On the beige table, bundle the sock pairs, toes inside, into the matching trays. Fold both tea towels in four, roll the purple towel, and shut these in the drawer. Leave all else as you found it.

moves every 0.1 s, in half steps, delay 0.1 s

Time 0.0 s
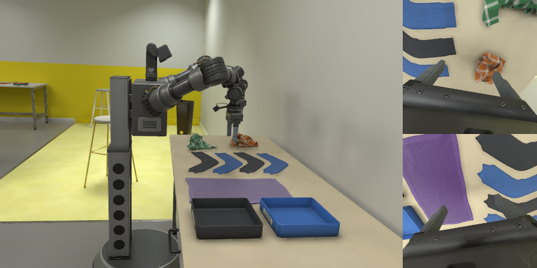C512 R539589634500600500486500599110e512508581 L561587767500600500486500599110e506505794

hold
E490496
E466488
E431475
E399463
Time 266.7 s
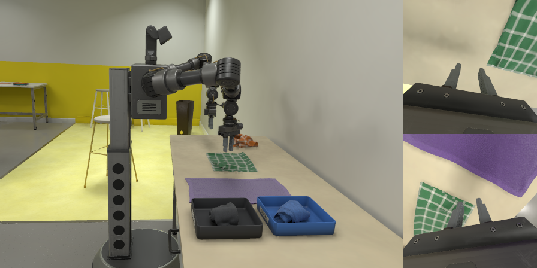C512 R537608644500600500429500429030e527509590 L518604764500600500514500401040e504501813

R537544563500462500500
R530544557500462500494e531526567
R524546548502460500500e525526562
R521546542502460498495
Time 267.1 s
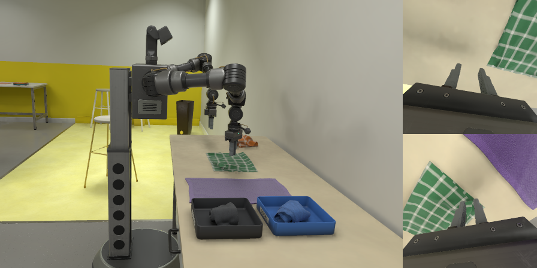C512 R545617656500600500450499413019e534514604 L519604764500600500514500401040e504501813

R515548535500460498500
R510550527500462498500
R502554520500468500500
R499558514500472500500
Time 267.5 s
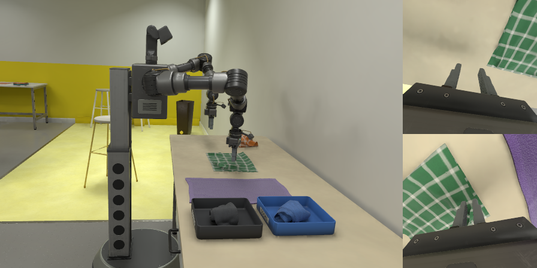C512 R547627663500600500475500403014e538520614 L519604764500600500514500401040e504501813

R497552512500474500500e505546514 Le500500498
R497544508500476498500e502546504 Le500500498
R490526503502484498500e498532494
R480512498
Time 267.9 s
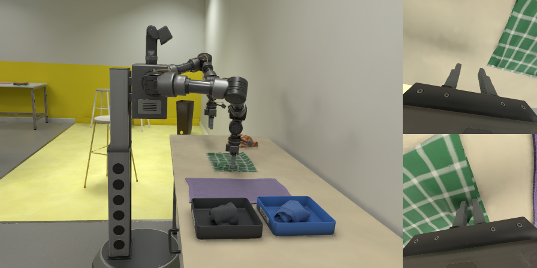C512 R547636665500600500491500400014e539529617 L519604764500600500514500401040e504501813

R466502495
R456500492
R450500492
R452500492
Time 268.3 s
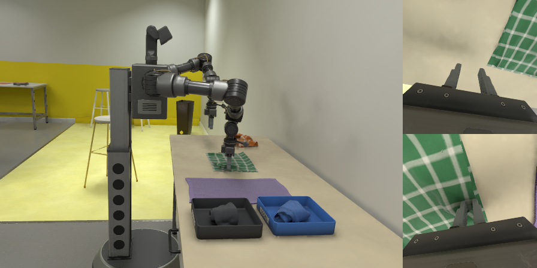C512 R540637664501600501493501400014e538531615 L518604764500600500514500401040e504501813

R454502492
R457502490
R459502489
R461500485
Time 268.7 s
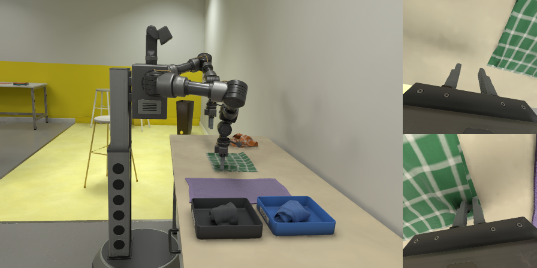C512 R531637662501600501493501400014e538532613 L519604764500600500514500401040e504501813

R461500485
R463500485
R463500487
R467500487
